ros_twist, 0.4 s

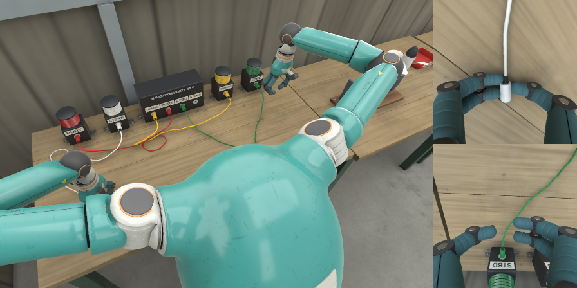R 457 -384 930, 0 1 -100, -10 100 1, 23, tips 0 -20 129, 12 19 131, -12 19 130. L 303 344 819, 0 0 -100, 67 -74 0, 11, tips 0 16 129, 12 -11 130, -12 -13 130. Base. Camera -175 189 1614, 55 -28 -79, -42 -91 2

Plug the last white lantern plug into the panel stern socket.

right_twist: {linear: {x: 0.000, y: 0.000, z: 0.000}, angular: {x: 0.00, y: 0.00, z: 0.00}}
right_gripper: {position: 0.023}
right_thumb: {thumb_x: 0.000, thumb_y: 0.000, thumb_z: 0.000}
right_index: {index_x: 0.000, index_y: 0.000, index_z: 0.000}
right_middle: {middle_x: 0.000, middle_y: 0.000, middle_z: 0.000}
left_twist: {linear: {x: 0.000, y: 0.000, z: 0.031}, angular: {x: 0.00, y: 0.00, z: 0.05}}
left_gripper: {position: 0.000}
left_thumb: {thumb_x: 0.000, thumb_y: -0.025, thumb_z: -0.012}
left_index: {index_x: 0.000, index_y: 0.020, index_z: -0.009}
left_middle: {middle_x: 0.000, middle_y: 0.022, middle_z: -0.009}
cmd_vel: {linear: {x: 0.000, y: 0.000}, angular: {z: 0.000}}
